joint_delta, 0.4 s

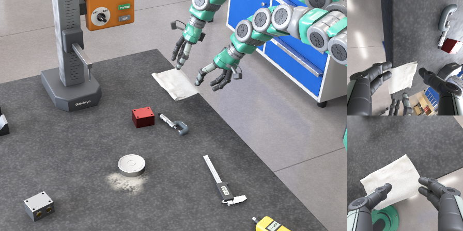R joints 40 15 -4 15 30 21 42, 711 -529 58, 38 19 -91, 8 -98 -17, 56, tips 0 -37 146, 12 36 147, -12 36 147. L joints -70 17 11 12 -40 20 -90, 618 -364 75, 52 -7 -85, 77 46 43, 56, tips 0 37 145, 12 -36 147, -12 -36 147. Camera 776 1209 1115, -3 -80 -60, -100 1 4

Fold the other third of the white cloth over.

R501496537519551484757499t500500500i500500500m500500500 L500504495498497499508501t500501500i500499499m500500500
